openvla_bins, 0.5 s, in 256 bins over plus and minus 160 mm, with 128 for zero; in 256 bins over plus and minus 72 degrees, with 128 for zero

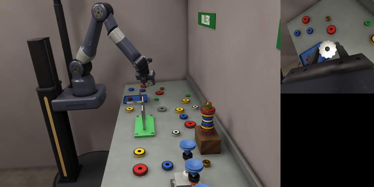R 56 -69 1426, 26 47 84, 95 3 -31, 57. Base. Camera 580, -9 -93 -36

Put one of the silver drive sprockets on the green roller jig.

99 144 40 131 159 140 118 128 128 128
